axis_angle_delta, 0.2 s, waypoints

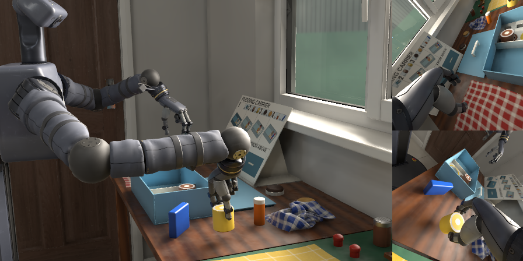R 516 -390 81, 14 2 -99, -11 99 0, 46, tips 15 15 124, 24 77 126, 7 77 125, -10 41 58, -21 40 53. L 500 219 168, 0 0 -100, -82 57 0, 53, tips 15 -13 124, 24 -80 125, 6 -81 126, -10 -40 66, -21 -39 60. Base. Camera 224 -1504 508, 20 96 -19, 98 -21 -3

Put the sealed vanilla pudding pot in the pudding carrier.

right position: -0.9 0.4 5.1; gripper: 3.2; thumb: 0.1 1.4 -0.2; index: -0.1 -0.8 -0.1; middle: 0.0 -0.7 -0.2; ring: 0.0 0.1 -0.1; little: 0.0 0.0 -0.1
left position: 0.0 0.0 0.0; gripper: 5.3; thumb: 0.0 0.1 0.0; index: 0.0 0.0 0.0; middle: 0.0 0.0 0.0; ring: 0.0 0.0 0.0; little: 0.0 0.0 0.0
